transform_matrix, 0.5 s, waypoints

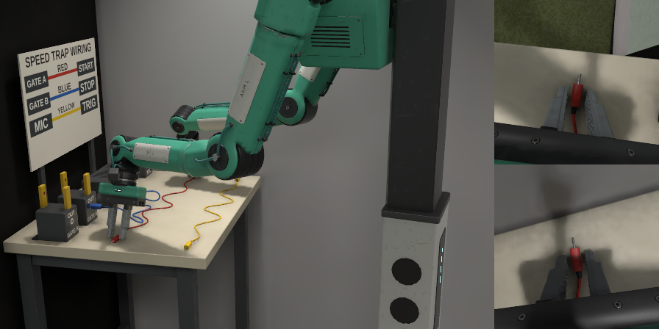R 629 -321 17, 6 -37 -93, -99 -12 -2, 23. L 568 198 19, -2 36 -93, 99 12 3, 23. Base. Camera -342 1430 633, 39 -87 -28, -91 -41 -1
right matrix: 0.099 -0.993 0.065 0.629 -0.922 -0.116 -0.369 -0.321 0.374 -0.023 -0.927 0.017; gripper: 0.023
left matrix: -0.120 0.993 -0.017 0.568 0.924 0.118 0.363 0.198 0.362 0.028 -0.932 0.019; gripper: 0.023
base: 0.000 0.000 0.000

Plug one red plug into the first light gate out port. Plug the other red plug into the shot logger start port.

right matrix: 0.106 -0.992 0.073 0.629 -0.922 -0.125 -0.367 -0.321 0.374 -0.028 -0.927 0.016; gripper: 0.000
left matrix: -0.128 0.992 -0.015 0.568 0.924 0.125 0.361 0.198 0.360 0.032 -0.933 0.016; gripper: 0.000
